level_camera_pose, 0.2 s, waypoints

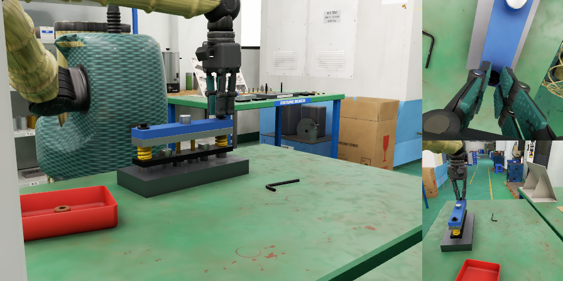R 23 120 1006, 0 100 0, -61 0 79, 17. Base. Camera 1125, 0 19 98, 100 0 0
R506530501500600500439500579017 B500500500

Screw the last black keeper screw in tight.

R506530501500600500410500543017
